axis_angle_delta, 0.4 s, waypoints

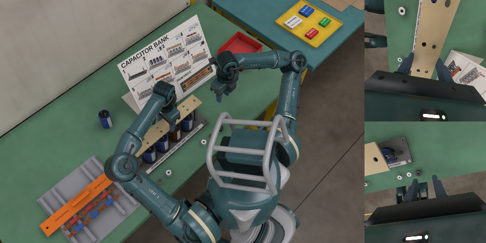R 335 -228 171, -1 -1 -100, 2 -100 1, 36. L 403 16 161, 0 2 -100, 100 1 0, 55. Base. Camera -191 476 1394, 39 -35 -85, -69 -72 -1

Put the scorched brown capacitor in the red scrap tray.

right position: 3.4 10.4 0.0; rotation: 0.02 0.01 1.00 23.2; gripper: 6.4
left position: 4.4 13.7 0.6; rotation: 0.09 0.99 -0.10 0.1; gripper: 4.5
base: 0.0 0.0 0.0
